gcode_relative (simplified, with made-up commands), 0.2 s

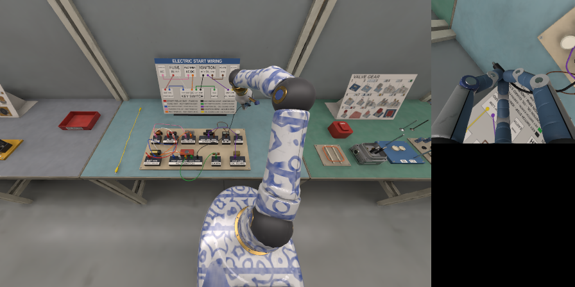R 689 -33 207, 37 -36 -86, -15 89 -43, 0, tips 0 -8 148, 7 4 143, -7 4 144. Base. Head 0 55. Camera 12 150 770, 57 0 -82, 0 -100 0

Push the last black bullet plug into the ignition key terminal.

G91 G1 X-18.0 Y34.4 Z30.8 A9.6 B-1.5 C-6.2 S0.0
M100 (thumb) 0.0 1.9 -1.0
